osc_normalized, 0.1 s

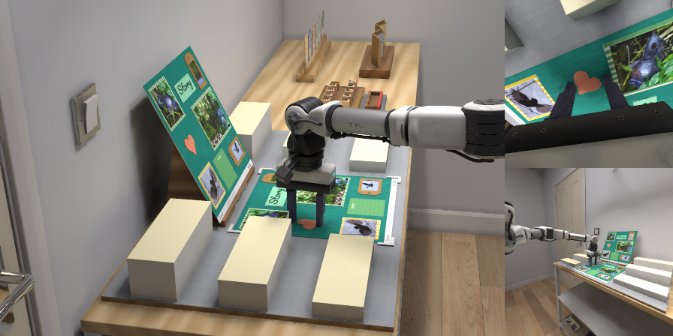R 840 -9 24, 0 0 -100, 95 -31 0, 46. Base. Camera 870 1349 746, 5 -91 -41, -100 -4 -3

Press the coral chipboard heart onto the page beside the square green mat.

[0.000, 0.000, 0.000, 0.000, 0.000, 0.000, 0.21, 0.000, 0.000, 0.000]
